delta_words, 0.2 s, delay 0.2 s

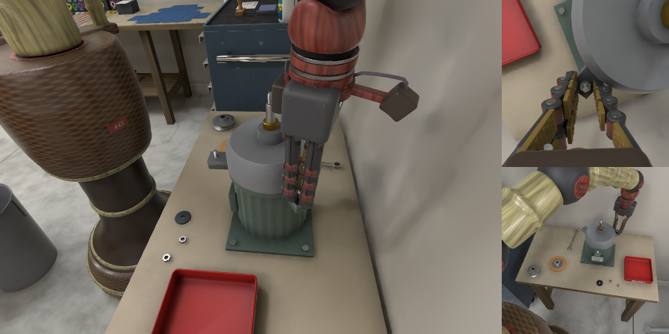R 58 290 282, -3 100 8, 43 -6 90, 20. Camera 1191, -4 66 75, 100 6 0

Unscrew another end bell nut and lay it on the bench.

R down 1 cw 4 close 11
